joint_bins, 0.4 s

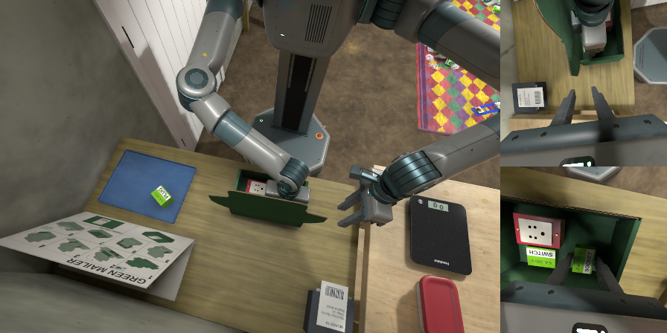R joints 85 0 -104 73 -96 73 -111, 646 104 27, 9 1 -100, -12 99 0, 55. L joints 102 52 -107 102 -84 65 -33, 649 271 172, 17 -22 -96, -98 -16 -14, 40. Torso joints 724. Base. Camera 897 99 896, -39 -16 -91, -32 95 -3

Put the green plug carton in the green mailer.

134 129 131 132 132 132 129 110 128 128 128 128 128 128 128 79 128 128 128 128
